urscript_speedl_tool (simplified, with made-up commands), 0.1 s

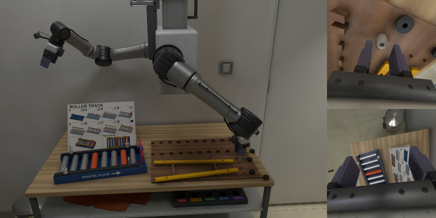R -590 271 1339, -50 87 -2, -3 0 100, 94. L 390 753 1234, 0 100 0, 23 0 -97, 34. Base. Camera 810, -1 37 93, 100 3 0

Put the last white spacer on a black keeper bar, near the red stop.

right: speedl(in_tool([0.000, 0.000, 0.000, 0.00, 0.00, 0.00]), a=5)
right: rq_move(0)
left: speedl(in_tool([0.009, 0.002, 0.066, 0.00, 0.00, 0.00]), a=5)
left: rq_move(164)
set_base([0.000, 0.000, 0.00])
